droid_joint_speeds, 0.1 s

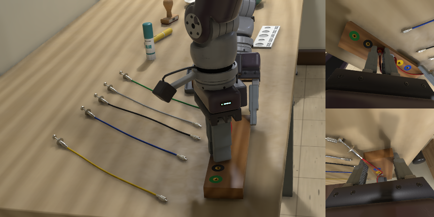R joints 12 78 24 50 -141 -51 32, 484 -170 22, -12 53 -84, -97 -24 -1, 60. L joints -29 67 27 58 0 27 -114, 464 -35 36, 1 -1 -100, 61 -79 1, 16. Torso joints 847. Camera 189 667 489, 42 -79 -44, -90 -42 -10

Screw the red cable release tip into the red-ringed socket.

[0.00, 0.00, 0.00, 0.00, 0.00, 0.00, 0.00, 0.51, -0.01, 0.02, -0.02, -0.02, -0.02, 0.03, 1.39, 0.78, 0.000]
